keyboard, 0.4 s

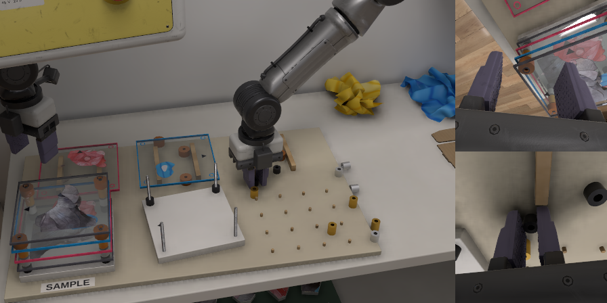R 54 798 981, 0 100 0, 94 0 34, 16. L -348 663 900, 0 100 0, 90 -1 -43, 56. Base. Camera 1628, 0 60 80, 100 0 0

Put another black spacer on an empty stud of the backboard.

R> a1 r15 s6 x16
